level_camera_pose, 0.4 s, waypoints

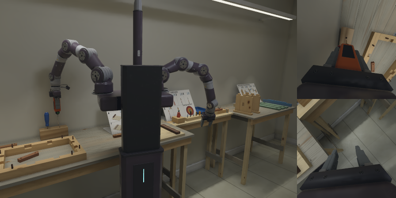R 472 517 1558, -3 88 47, 100 0 5, 55. L -671 359 1453, -2 100 5, 55 5 -83, 46. Base. Camera 1414, 0 20 98, 100 -2 0
R618629640497588547600500505055 L332590613498600505555505417046 B500500500

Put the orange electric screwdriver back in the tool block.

R618629640497588547600501505055 L334594615498600505555505417036
